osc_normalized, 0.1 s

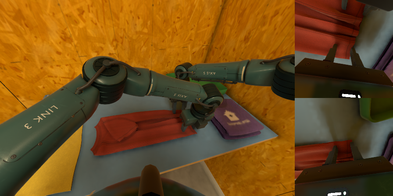R 525 -150 818, -13 -4 -99, 25 -97 1, 40. L 419 -175 817, 14 4 -99, 26 -97 0, 42. Base. Camera 113 2 1248, 76 2 -65, 2 -100 0

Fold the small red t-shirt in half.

[0.000, 0.004, 0.000, 0.001, 0.005, 0.000, 0.27, 0.000, 0.003, 0.000, 0.000, 0.000, 0.000, 0.24, 0.000, 0.000, 0.000]
